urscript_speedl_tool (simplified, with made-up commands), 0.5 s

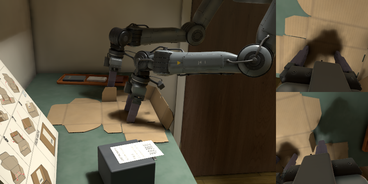R -109 371 1159, -18 98 -3, -14 0 99, 0. L -21 424 971, -27 96 -3, -13 0 99, 90. Base. Camera 1242, 1 33 94, 100 -2 0

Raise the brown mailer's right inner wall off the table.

right: speedl(in_tool([-0.084, 0.185, 0.039, 0.00, 0.00, 0.00]), a=5)
right: rq_move(254)
left: speedl(in_tool([0.000, 0.000, 0.000, 0.00, 0.00, 0.00]), a=5)
left: rq_move(10)
set_base([0.000, 0.000, 0.000])
